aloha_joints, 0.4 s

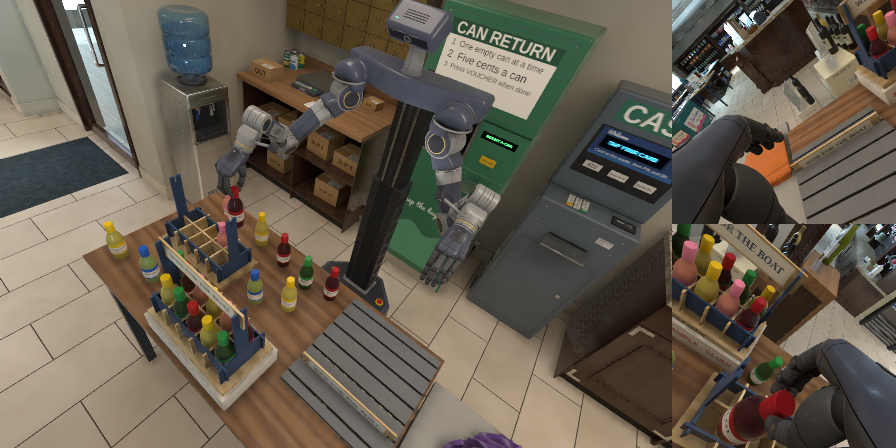R joints 30 52 -38 87 26 -90 16, 603 -224 330, 1 1 -100, 100 1 1, 19, tips 15 28 124, 24 62 126, 6 62 125, -10 43 56, -22 42 51. L joints 80 31 -37 118 46 -91 -14, 423 409 348, 24 1 -97, -97 -4 -24, 96, tips 15 12 123, 21 -106 124, 4 -106 125, -13 -107 122, -28 -104 102. Torso joints 786. Base. Camera 1110 487 1013, -63 -38 -67, -63 76 15
[1.401, 0.549, -0.643, 2.054, 0.809, -1.589, -0.246, 1.00, 0.015, 0.012, 0.123, 0.021, -0.106, 0.124, 0.004, -0.106, 0.125, -0.013, -0.107, 0.122, -0.028, -0.104, 0.102, 0.517, 0.910, -0.669, 1.521, 0.447, -1.573, 0.281, 0.20, 0.015, 0.028, 0.124, 0.024, 0.062, 0.126, 0.006, 0.062, 0.125, -0.010, 0.043, 0.056, -0.022, 0.042, 0.051, 0.786, 0.000, 0.000, 0.000]

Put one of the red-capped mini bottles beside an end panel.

[1.402, 0.548, -0.643, 2.056, 0.810, -1.590, -0.246, 1.00, 0.015, 0.012, 0.123, 0.021, -0.106, 0.124, 0.004, -0.106, 0.125, -0.013, -0.107, 0.122, -0.028, -0.104, 0.102, 0.491, 0.942, -0.653, 1.439, 0.452, -1.522, 0.270, 0.05, 0.017, 0.049, 0.117, 0.022, 0.050, 0.122, 0.006, 0.051, 0.120, -0.010, 0.043, 0.056, -0.021, 0.041, 0.051, 0.786, 0.000, 0.000, 0.000]
